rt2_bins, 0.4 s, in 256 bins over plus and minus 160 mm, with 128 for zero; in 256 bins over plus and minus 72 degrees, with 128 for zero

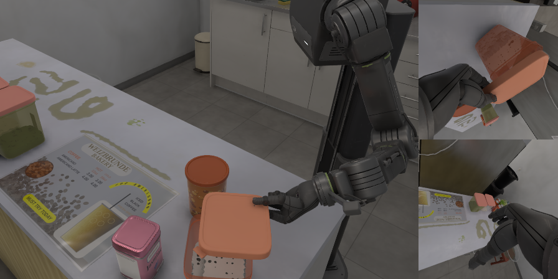R 474 29 1521, 0 0 -100, 100 0 0, 81, tips 13 -10 103, 18 89 104, 3 90 105, -11 90 102, -24 88 86. L 351 528 1158, 97 -8 23, -23 3 97, 0, tips 13 -33 105, 21 -43 106, 5 -44 105, -9 -36 47, -18 -35 42. Camera 483 978 1652, -7 -80 -59, -100 9 0

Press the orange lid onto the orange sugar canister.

0 128 128 128 128 128 128 0 128 128 128 128 128 128 128 128 128 128 128 128 128 128 128 127 128 116 130 124 126 255 128 128 128 128 128 128 128 128 128 128 128 128 128 128 128
